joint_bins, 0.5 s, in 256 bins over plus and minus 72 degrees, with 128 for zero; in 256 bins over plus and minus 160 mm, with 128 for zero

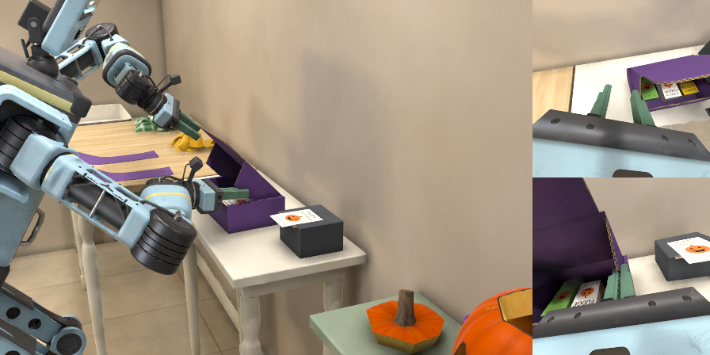R joints 85 43 -85 127 -26 -82 89, 555 -146 97, 99 3 -12, 3 -100 0, 2. L joints 151 34 -112 133 54 -76 83, 512 111 202, 76 -5 -65, -29 -92 -26, 35. Torso joints 345. Base. Camera 89 -1473 584, 35 88 -30, 93 -38 -2

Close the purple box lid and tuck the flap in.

128 128 128 128 128 128 128 0 128 125 145 106 160 127 50 104 129 128 128 128
